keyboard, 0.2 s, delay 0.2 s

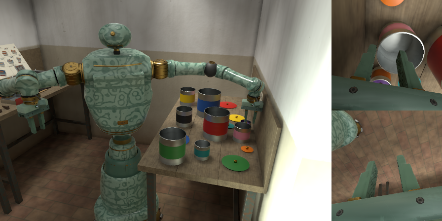R -541 471 887, 0 100 -1, -41 0 -91, 33. L 489 575 1207, 0 100 0, -94 0 34, 33. Base. Camera 1537, 0 39 92, 100 -1 0

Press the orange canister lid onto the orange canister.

L> a6 f22 s26
